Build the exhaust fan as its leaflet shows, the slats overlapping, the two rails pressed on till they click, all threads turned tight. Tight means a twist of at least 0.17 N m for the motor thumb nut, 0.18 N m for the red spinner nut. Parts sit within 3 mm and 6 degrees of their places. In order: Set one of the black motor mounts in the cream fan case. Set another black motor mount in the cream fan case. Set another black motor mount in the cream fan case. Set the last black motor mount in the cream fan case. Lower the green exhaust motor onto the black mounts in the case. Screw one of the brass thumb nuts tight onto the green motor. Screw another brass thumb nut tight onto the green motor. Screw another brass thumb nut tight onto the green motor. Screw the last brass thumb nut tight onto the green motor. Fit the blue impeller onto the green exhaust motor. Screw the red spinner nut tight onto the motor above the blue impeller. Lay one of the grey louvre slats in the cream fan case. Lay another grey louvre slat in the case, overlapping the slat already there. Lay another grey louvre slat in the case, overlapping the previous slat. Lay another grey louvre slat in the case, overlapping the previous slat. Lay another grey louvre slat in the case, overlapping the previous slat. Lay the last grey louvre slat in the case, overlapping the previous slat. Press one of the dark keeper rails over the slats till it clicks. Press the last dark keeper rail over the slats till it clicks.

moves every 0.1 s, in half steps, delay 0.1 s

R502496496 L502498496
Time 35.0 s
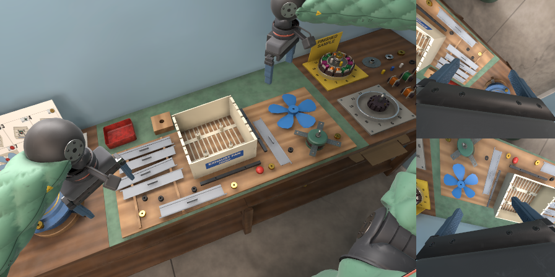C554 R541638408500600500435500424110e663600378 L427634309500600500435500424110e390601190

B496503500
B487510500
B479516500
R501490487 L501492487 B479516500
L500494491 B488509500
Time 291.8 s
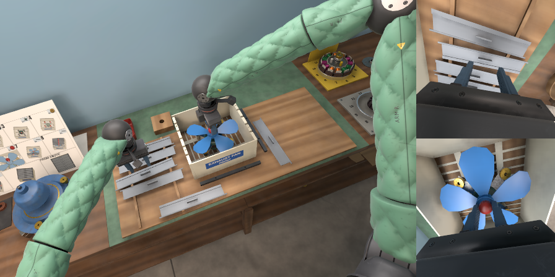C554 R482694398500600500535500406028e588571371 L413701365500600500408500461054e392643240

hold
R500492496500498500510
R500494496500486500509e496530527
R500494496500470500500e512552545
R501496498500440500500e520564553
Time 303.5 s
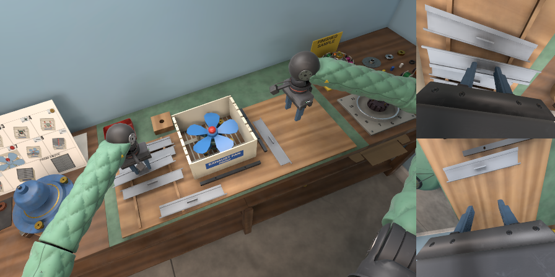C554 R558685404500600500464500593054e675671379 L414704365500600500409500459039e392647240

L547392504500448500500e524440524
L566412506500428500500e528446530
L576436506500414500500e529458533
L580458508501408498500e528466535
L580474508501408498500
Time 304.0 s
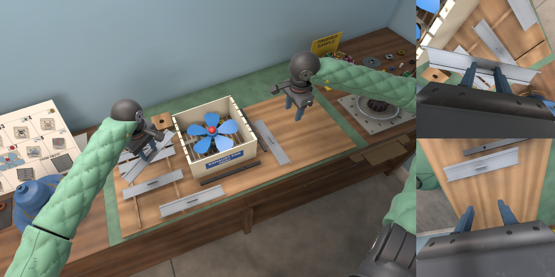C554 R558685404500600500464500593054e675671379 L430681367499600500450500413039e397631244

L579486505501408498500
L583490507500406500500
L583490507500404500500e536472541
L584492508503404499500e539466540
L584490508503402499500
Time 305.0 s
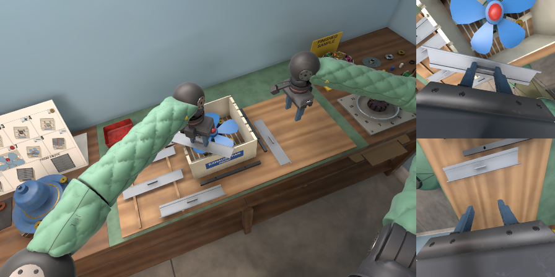C554 R558685404500600500464500593054e675670379 L475677373500600500596500471039e415611259

L577496505500410500500
L558502503500432500500
L537504501501456498500
L516514499501478498500
L505520498
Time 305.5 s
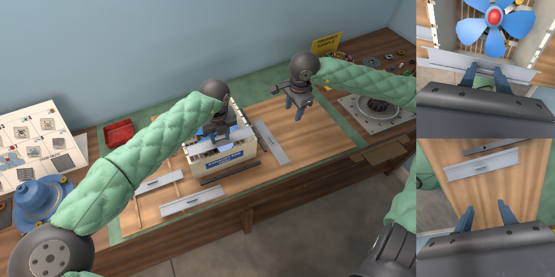C554 R558685404500600500464500593054e675669379 L491678374500600500594500533039e427601266

L501518498
L501514498
L501510498
L500506496
hold
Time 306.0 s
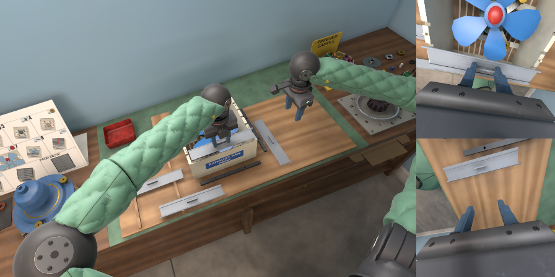C554 R558685404500600500464500593054e675670379 L491683374500600500594500533039e427603267

L499498497
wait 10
L500496496
hold
hold
hold
L499498497
L497500497500498500500
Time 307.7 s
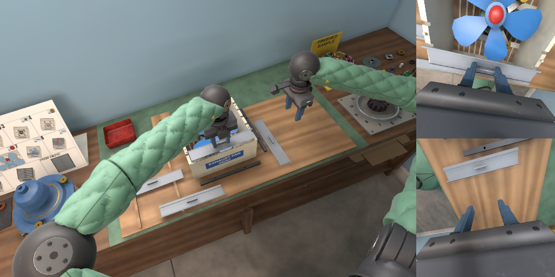C554 R558685404500600500464500593054e675670379 L491683374500600500594500533039e427603267

L497502497
L500506496
L502508496
L501506498
L499506497
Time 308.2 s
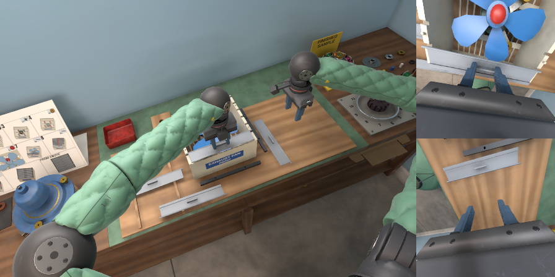C554 R558685404500600500464500593054e675670379 L491685374500600500594500534039e426604267

L499506497
L499506497
L502506496
L502508496
L499506497
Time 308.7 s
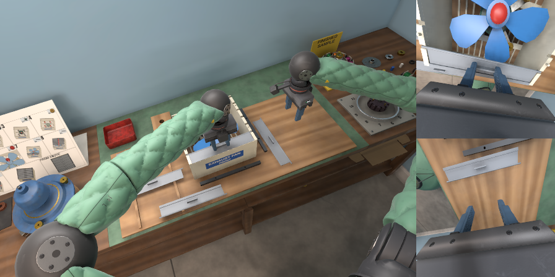C554 R558685404500600500464500593054e675670379 L491688374500600500594500534039e426605267

L501496498
hold
hold
L500496496
hold
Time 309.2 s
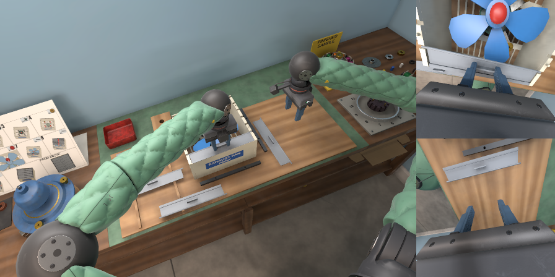C554 R558685404500600500464500593054e675670379 L491688374500600500594500534039e426605268

hold
L499496497500500500515
hold
hold
hold
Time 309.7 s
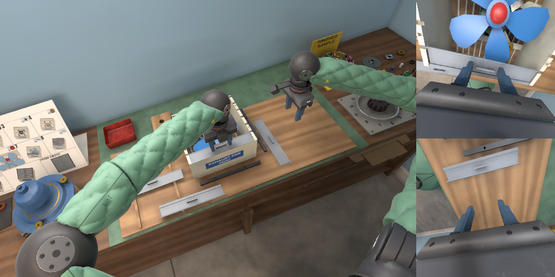C554 R558685404500600500464500593054e675670379 L490688374500600500594500534054e426605267

L502494496
L502480496
L499464497
L496454498
L492454498
L467468505
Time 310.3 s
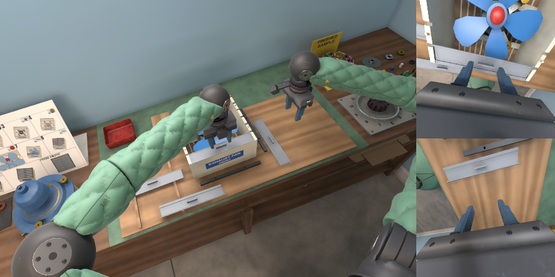C554 R558685404500600500464500593054e675670379 L490682374500600500594500534054e426603266

L435484512
L408498519
L389506522
L385510524502502501500
L384512523e482536505
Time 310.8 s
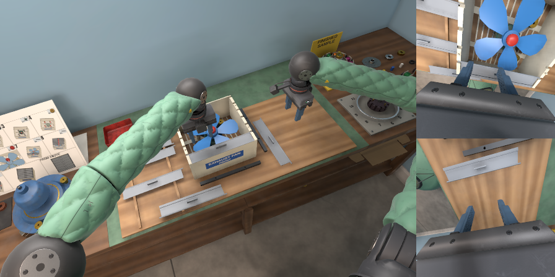C554 R558685404500600500464500593054e675669379 L471679379501600500594500534054e421606263

L386514523
L386512523
L384514523
L382518523
L384524523499502502500
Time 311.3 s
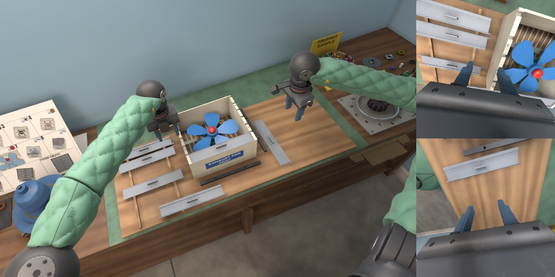C554 R558685404500600500464500593054e675670379 L440683386501600500594499533054e415615261

L388528523
L400540522
L410550518
L440554510e509550528
L470546504
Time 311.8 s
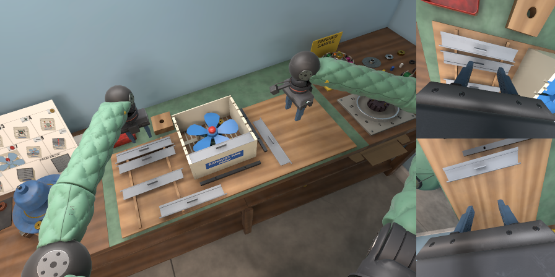C554 R558685404500600500464500593054e675670379 L411693393500600499595500532054e413627266

L493526501
hold
L502498496
L502498496
hold
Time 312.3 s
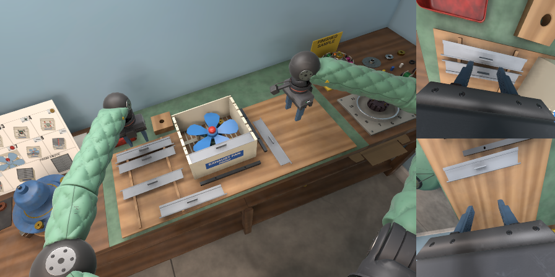C554 R558685404500600500464500593054e675671379 L407700394500600500595500532054e413631267

hold
hold
L501512498
L501528498
L502544496
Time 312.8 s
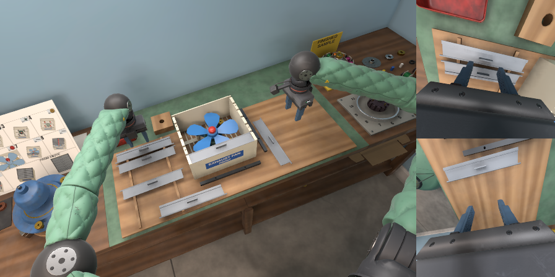C554 R558685404500600500464500593054e675670379 L407703394500600500595500532054e413632267

L502552496
L501544498
L501528498
L502512496
L502502496
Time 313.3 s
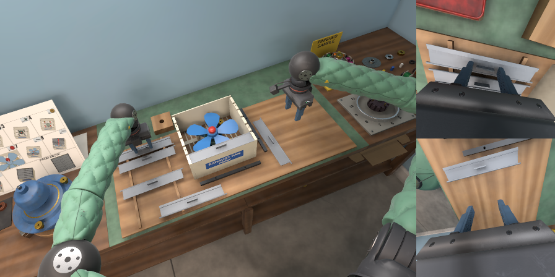C554 R558685404500600500464500593054e675670379 L408714394500600500595500532054e412638268

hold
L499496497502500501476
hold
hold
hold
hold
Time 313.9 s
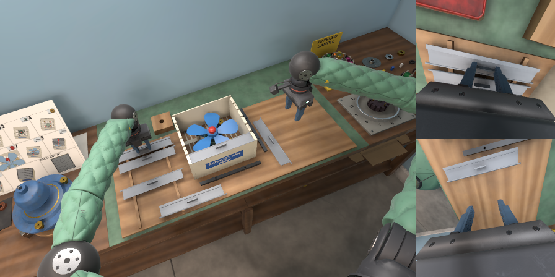C554 R558685404500600500464500593054e675670379 L407714394499600500595500532039e412638268

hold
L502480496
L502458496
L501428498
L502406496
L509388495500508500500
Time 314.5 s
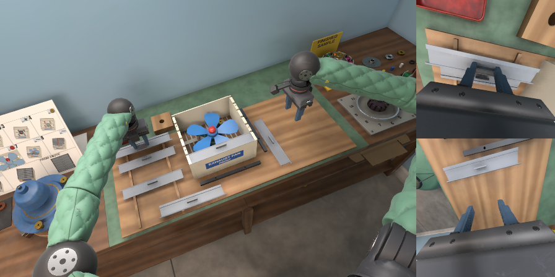C554 R558685404500600500464500593054e675671379 L408704394500600501595500532040e412634267

L520388494500522500500
L544408491500548500500e521466512
L565432488498574499500e517478510
L578460488500590500500e511494509
L585482486500596500500
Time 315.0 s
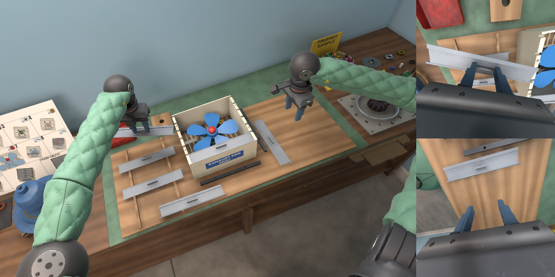C554 R559685404500600500464500593054e675670379 L419680392500600500599501490039e415621265

L590490486500600500500
L590490486498600499500
L588492485500600500500
L591494485500602500500
L591492485500602500500e513514524
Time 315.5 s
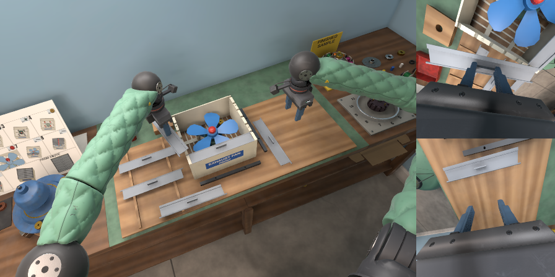C554 R558685404500600500464500593054e675670379 L443678389499600501550501413039e414622264

L590492486498602499500e518514528
L588492485498600499500e519520531
L588494485500600500500e519522531
L588492485500600500500e523518532
L590490486500600500500e524518533
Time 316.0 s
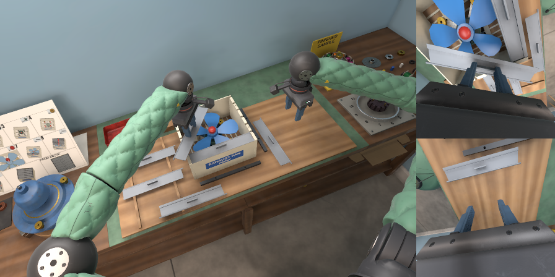C554 R558685404500600500464500593054e675670379 L467677386500600501458500409039e417624268

L585494486500594500500
L576496489500586500500
L555502490500564500500
L535508492500540500500
L514514493500518500500
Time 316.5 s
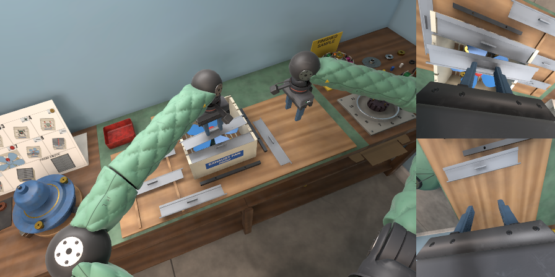C554 R558685404500600500464500593054e675670379 L486677383500600500408500462039e421627274

L503518497
L499518497
L499516497
L499510497
L501504498
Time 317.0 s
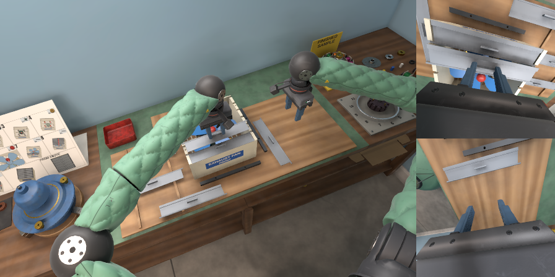C554 R558685404500600500464500593054e675670379 L487682383500600500406500466039e421630275

L502500496
hold
L499498497
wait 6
L501498498500502500500
L501500498
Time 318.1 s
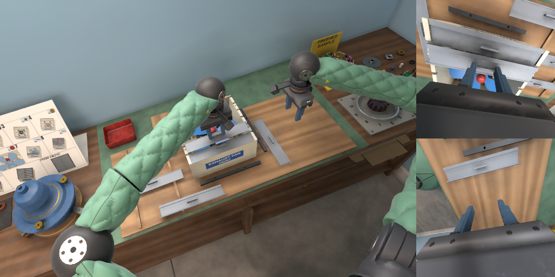C554 R558685404500600500464500593054e675670379 L487683383500600500406500466039e421631275

L499502497
L499504497
L499506497
L501508498
L501508498
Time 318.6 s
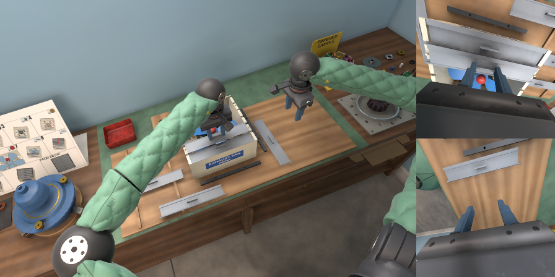C554 R558685404500600500464500593054e675670379 L487685384500600500406500467039e421632275

L502508496
L500506496
L499508497
L499508497
L499496497
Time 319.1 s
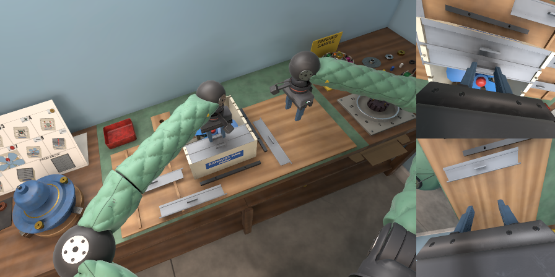C554 R558685404500600500464500593054e675670379 L487687383500600500406500466039e420633275

hold
hold
L502496496
hold
hold
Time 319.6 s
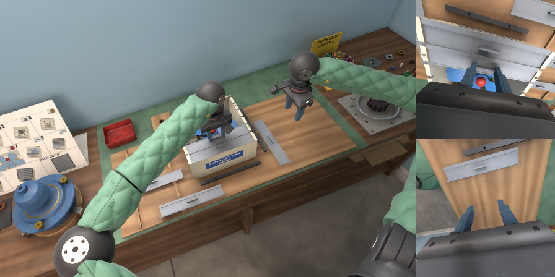C554 R558685404500600500464500593054e675670379 L487687383500600500406500467039e420633275

hold
L501494498
hold
L501494498501502498500
L502496496502502496500
L502498496
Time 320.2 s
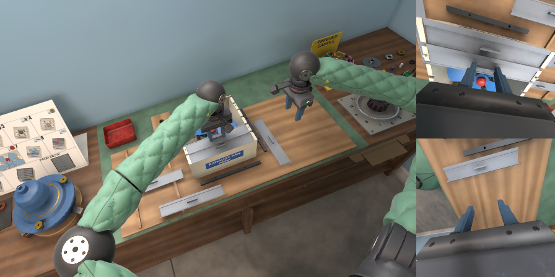C554 R558685404500600500464500593054e675670379 L487687384500600500406500467039e420633275

L501502498
L501504498
L502506496
L502508496
L499496497500500500500
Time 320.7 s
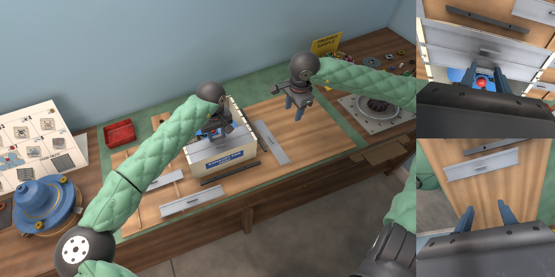C554 R558685404500600500464500593054e675670379 L487688384500600501406500467039e420633275

L500496496501500498500
hold
hold
L501496498500502500500
hold
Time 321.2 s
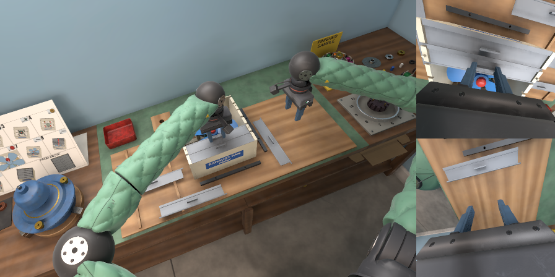C554 R558685404500600500464500593054e675670379 L487688383501600501406501467039e420634275

L502498496500500500515
L502498496501500498500
L501496498501502498500
hold
hold
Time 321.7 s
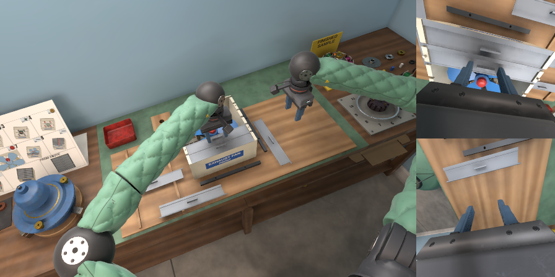C554 R558685404500600500464500593054e675670379 L487688384501600501405501468054e420634275

L500486496
L500468496
L499456497
L497452497
L473464496
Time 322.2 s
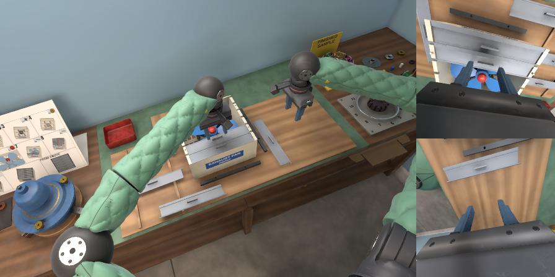C554 R558685404500600500464500593054e675670379 L487681383501600501405502468054e420632275

L440478497
L409496496
L390506496
L382512494499498502500
L379514495
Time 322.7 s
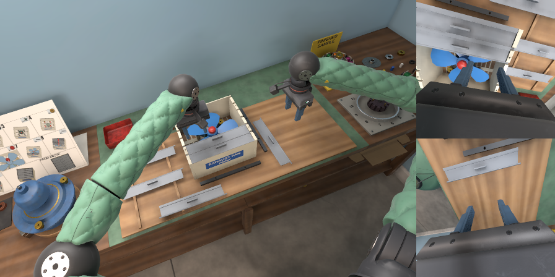C554 R558685404500600500464500593054e675670379 L466679383501600501405502467054e414632268

L383516495e477520478
L382518494e479520479
L380522493
L382528494
L390538496
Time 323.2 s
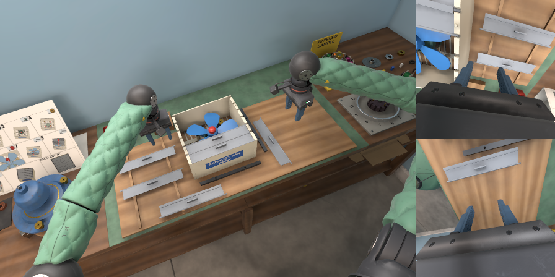C554 R558685404500600500464500593054e675670379 L433685383501600500406501467054e405636259

L396550496501498503500
L418556496
L456554495
L486536498
L496514498
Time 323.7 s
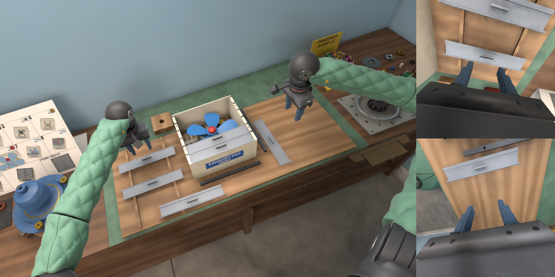C554 R558685404500600500464500593054e675671379 L412699382500600500406500466054e401645255

hold
L502498496
hold
hold
L501500498
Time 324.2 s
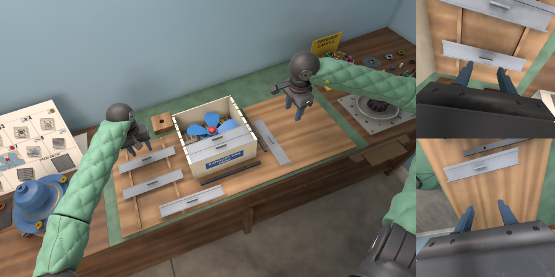C554 R558685404500600500464500593054e675671379 L412701382500600500406500466054e401646255

L502512496
L500526496
L500542496
L499552497
L499544497
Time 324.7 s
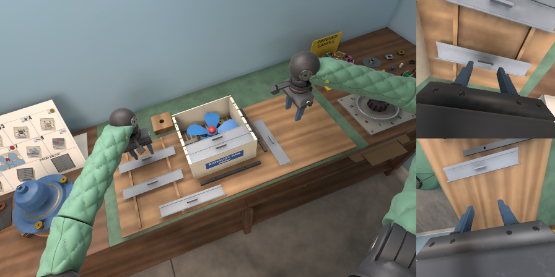C554 R558685404500600500464500593054e675670379 L412708382500600500406500466054e400649255

L502528496
L502510496
L501502498
hold
L501498498
L499498497500500500476
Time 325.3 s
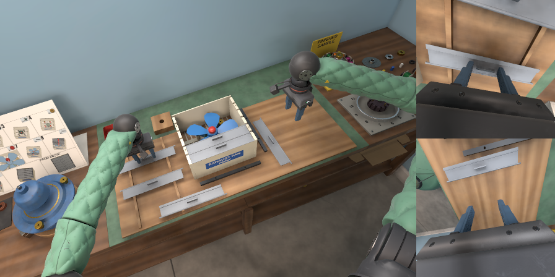C554 R558685404500600500464500593054e675671379 L412714382500600500406500466054e400653255

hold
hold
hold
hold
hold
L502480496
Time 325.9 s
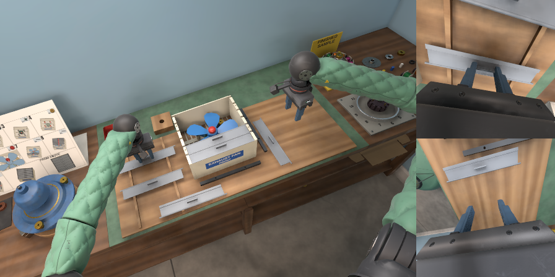C554 R558685404500600500464500593054e675671379 L412714382500600500406500466039e400653255

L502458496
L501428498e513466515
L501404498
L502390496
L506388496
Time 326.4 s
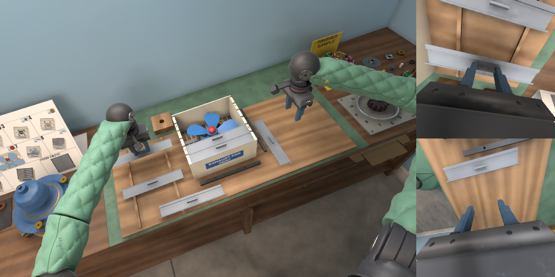C554 R558685404500600500464500593054e675671379 L412698382500600501406500466039e401645255

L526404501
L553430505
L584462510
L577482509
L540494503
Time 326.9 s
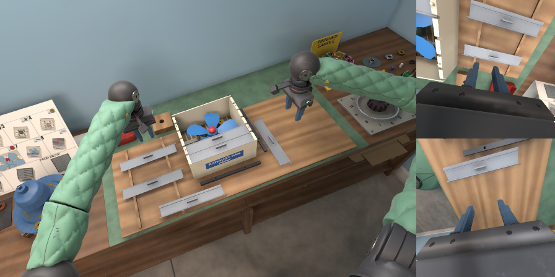C554 R559685404500600500464500593054e675670379 L426680384500600500406500466030e405635258

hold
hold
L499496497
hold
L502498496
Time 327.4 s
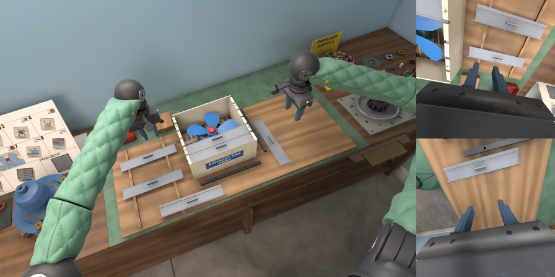C554 R558685404500600500464500593054e675670379 L428679384500600500406500466030e406635259

L491506496
L479514497
L460532497
L446548497500498500524
L444564496
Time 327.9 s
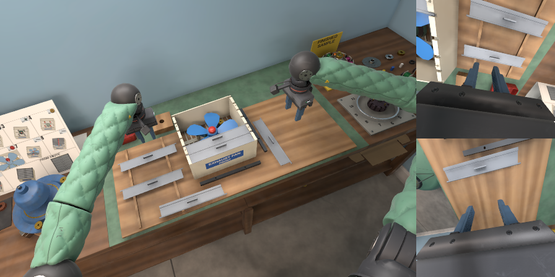C554 R558685404500600500464500593054e675670379 L422685384500600500406500466030e405637259

L453568496
L470558497
L488538497
L499516497
L500504496
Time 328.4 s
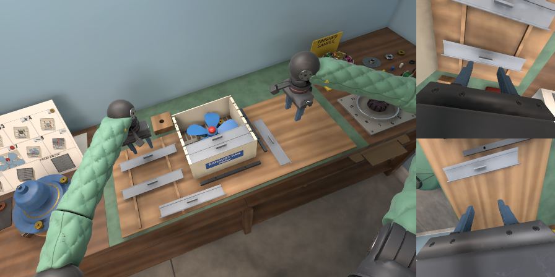C554 R558685404500600500464500593054e675671379 L413700385500600500406500465054e402646258

hold
L499498497
hold
hold
hold
L501510498
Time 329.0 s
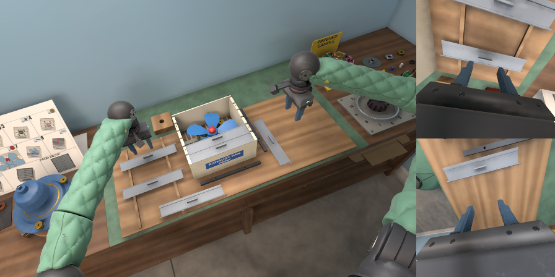C554 R558685404500600500464500593054e675670379 L413701384500600500406500465054e402647257

L501528498
L501544498
L501552498
L501544498
L501530498
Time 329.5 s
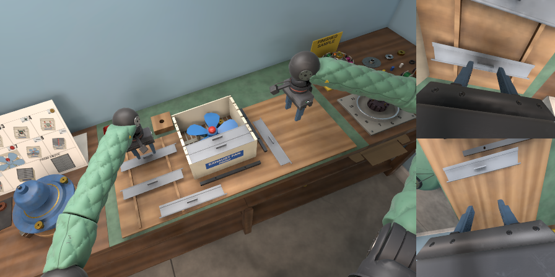C554 R558685404500600500464500593054e675670379 L413711385500600500406500465054e402651258

L501512498
hold
L499498497
L499498497500500500476
hold
hold
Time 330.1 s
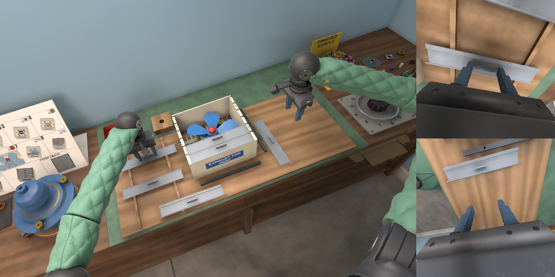C554 R558685404500600500464500593054e675670379 L413714385500600500406500465054e402654258

hold
hold
hold
L502478496
L502456496
L500426496
